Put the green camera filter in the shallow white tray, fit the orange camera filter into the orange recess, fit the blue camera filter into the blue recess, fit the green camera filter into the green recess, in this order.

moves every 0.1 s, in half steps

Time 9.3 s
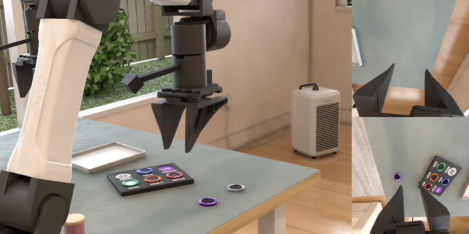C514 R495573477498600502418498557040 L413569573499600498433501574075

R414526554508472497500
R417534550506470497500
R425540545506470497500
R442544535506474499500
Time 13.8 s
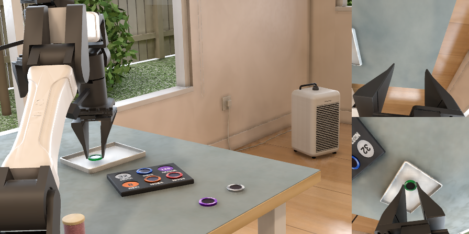C514 R454590524497600509400496504029 L413569573499600498433501574075

R498524498
R496518500
R498514500
hold
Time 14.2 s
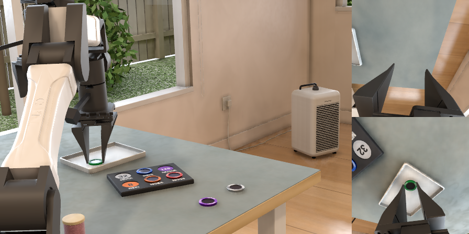C514 R454592523497600509400496504029 L413569573499600498433501574075

hold
R498514500500498502511
hold
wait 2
R498508500
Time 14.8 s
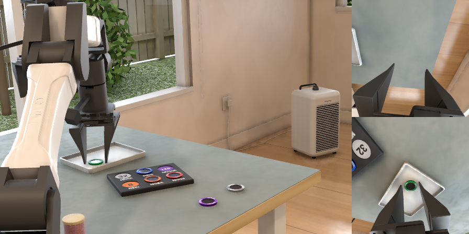C514 R454592524496599510400496503040 L413569573499600498433501574075

R498488500
R500466498
R515456486498506502500
R533462468496514502500
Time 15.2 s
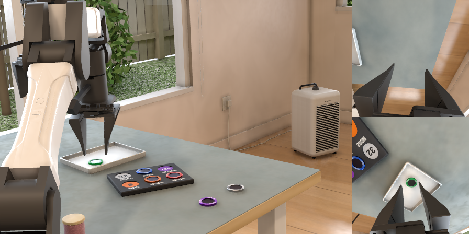C514 R456587521496600508400496506040 L413569573499600498433501574075

R556468443496522502500
R570466428498524502500
R578470423502524502500
R578480427502522500500
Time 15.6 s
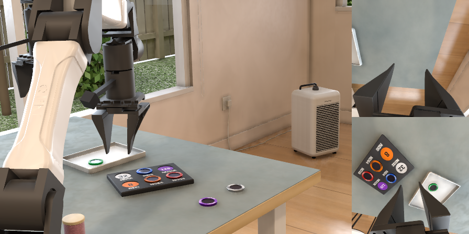C514 R470583507496600506403495522040 L413569573499600498433501574075

R574494425498522500500
R568504428498522502500
R556512439498518502500
R539516455500514500500
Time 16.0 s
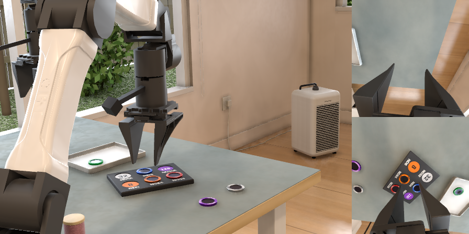C514 R482585494496600503406495535040 L413569573499600498433501574075

R524516477502510500500
R509514491
R504506500
hold
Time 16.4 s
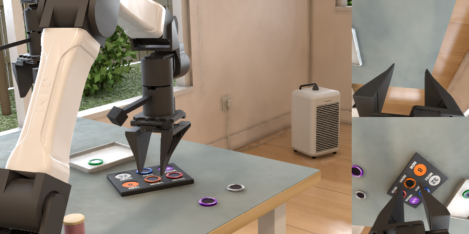C514 R485589492496600503407495538040 L413569573499600498433501574075

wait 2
R500502500506500499500
R500508500508498497500
R500512498
R504512498
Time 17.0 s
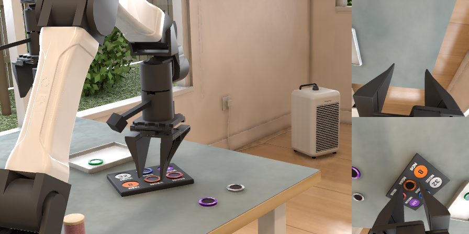C514 R485591492497600505407495537040 L413569573499600498433501574075

R502510500
R502512500504500500486
R502514500
hold
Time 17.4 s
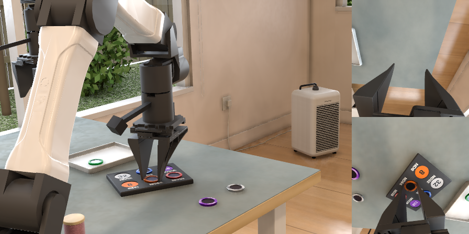C514 R485592492497600506407495537029 L413569573499600498433501574075

R500512500502498500495
hold
hold
R502492500
R500470500
